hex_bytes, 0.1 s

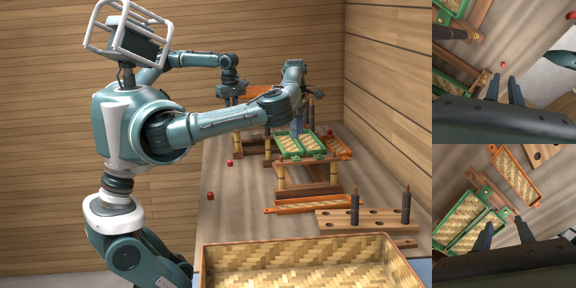R 236 449 1418, 2 100 -1, -45 0 -89, 46. L 30 449 1712, 0 100 0, -90 0 -43, 18. Base. Camera 1478, -2 31 95, 100 8 0

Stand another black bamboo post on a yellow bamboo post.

90485B83B81186280195A800800800800800800D64800800800
